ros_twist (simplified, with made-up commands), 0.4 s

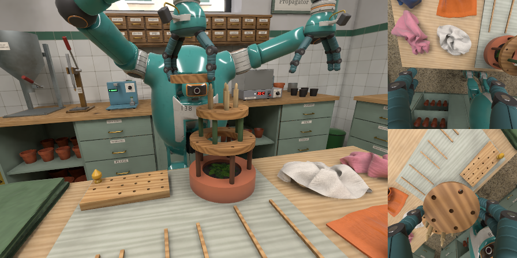R 435 -72 1153, -1 0 -100, -71 -70 0, 95, tips 0 -59 146, 12 53 146, -12 54 147. L 370 337 1157, 0 0 -100, 0 -100 0, 126, tips 0 75 145, 12 -74 147, -12 -74 147. Base. Camera 900 -151 1160, -94 17 -30, 19 98 -4

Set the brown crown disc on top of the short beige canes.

right_twist: {linear: {x: -0.059, y: 0.172, z: 0.060}, angular: {x: -0.01, y: 0.00, z: -0.02}}
right_gripper: {position: 0.080}
right_thumb: {thumb_x: 0.000, thumb_y: 0.000, thumb_z: 0.000}
right_index: {index_x: 0.000, index_y: 0.000, index_z: 0.000}
right_middle: {middle_x: 0.000, middle_y: 0.000, middle_z: 0.000}
left_twist: {linear: {x: 0.000, y: 0.000, z: 0.000}, angular: {x: 0.00, y: 0.00, z: 0.00}}
left_gripper: {position: 0.126}
left_thumb: {thumb_x: 0.000, thumb_y: 0.000, thumb_z: 0.000}
left_index: {index_x: 0.000, index_y: 0.000, index_z: 0.000}
left_middle: {middle_x: 0.000, middle_y: 0.000, middle_z: 0.000}
cmd_vel: {linear: {x: 0.000, y: 0.000}, angular: {z: 0.000}}
